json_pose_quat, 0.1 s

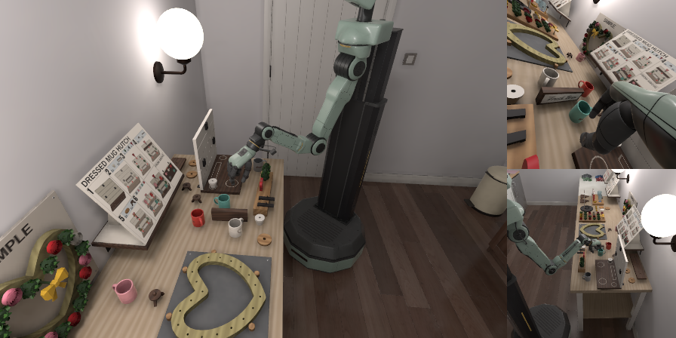R 668 -155 114, 16 -5 -99, 97 -17 17, 21, tips 20 28 148, 20 84 150, 8 52 89, -13 48 80. Base. Camera 1325 604 896, -58 -58 -58, -71 71 -1
{"arm": {"position": [0.668, -0.155, 0.114], "rotation": [0.070, 0.763, 0.641, 0.047], "gripper": 0.021, "thumb": [0.020, 0.028, 0.148], "index": [0.020, 0.084, 0.150], "middle": [0.008, 0.052, 0.089], "ring": [-0.013, 0.048, 0.080]}, "base": [0.000, 0.000, 0.000]}

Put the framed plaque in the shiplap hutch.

{"arm": {"position": [0.705, -0.134, 0.107], "rotation": [0.064, 0.707, 0.702, 0.056], "ring": [-0.013, 0.048, 0.079]}}
